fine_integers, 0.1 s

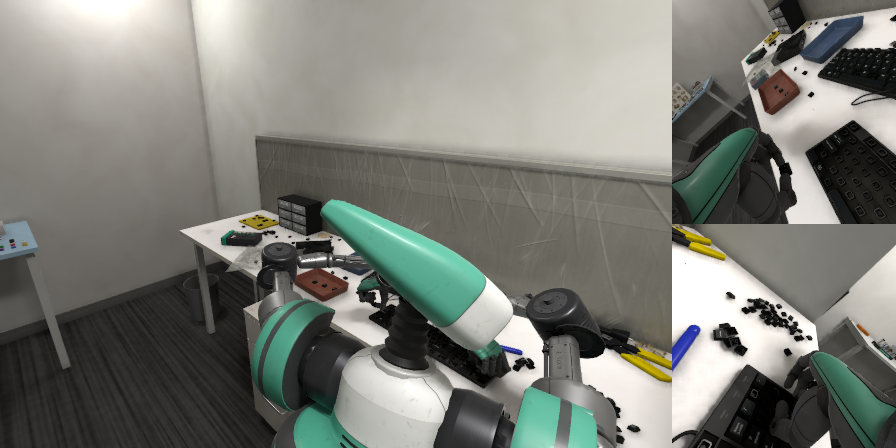R 537 -61 15, -2 -13 -99, -24 -96 13, 9, tips 17 30 105, 18 65 108, 7 43 73, -10 41 64, -22 39 58. L 551 296 82, 0 0 -100, -23 -97 0, 3, tips 18 -34 106, 18 -60 107, 7 -45 64, -10 -42 57, -22 -41 52. Base. Camera -301 -177 702, 76 56 -33, 59 -81 -1
53687,-6124,1541,29919,-3621,-99,922,1745,2984,10528,1750,6474,10770,653,4338,7334,-1008,4108,6391,-2155,3914,5835,55058,29641,8243,31170,-3627,71,302,1815,-3415,10568,1821,-5957,10728,650,-4479,6408,-982,-4186,5735,-2169,-4098,5233,0,0,0

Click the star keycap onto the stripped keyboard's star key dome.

53719,-6164,-231,29900,-3618,-126,1047,1748,2917,10658,1768,6379,10776,651,4355,7352,-1007,4106,6532,-2140,3927,5906,55091,29634,8189,31169,-3625,57,38,1838,-3720,10430,1877,-5586,10545,652,-4481,6399,-989,-4202,5710,-2138,-4100,5231,0,14,0
